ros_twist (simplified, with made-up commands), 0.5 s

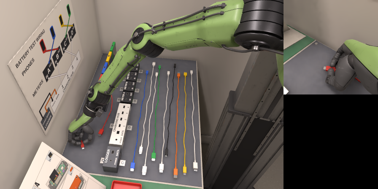R 177 -649 4, 35 24 -90, 44 -89 -7, 0, tips 17 36 107, 19 57 107, 6 44 75, -10 41 66. Base. Camera 581 -275 824, -66 -21 -73, -30 95 0

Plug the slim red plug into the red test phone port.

twist: {linear: {x: 0.001, y: 0.001, z: 0.007}, angular: {x: 0.02, y: 0.00, z: 0.02}}
gripper: {position: 0.000}
thumb: {thumb_x: 0.000, thumb_y: 0.000, thumb_z: 0.000}
index: {index_x: -0.001, index_y: 0.002, index_z: 0.000}
middle: {middle_x: 0.000, middle_y: 0.000, middle_z: 0.000}
ring: {ring_x: 0.000, ring_y: 0.000, ring_z: 0.000}
cmd_vel: {linear: {x: 0.000, y: 0.000}, angular: {z: 0.000}}
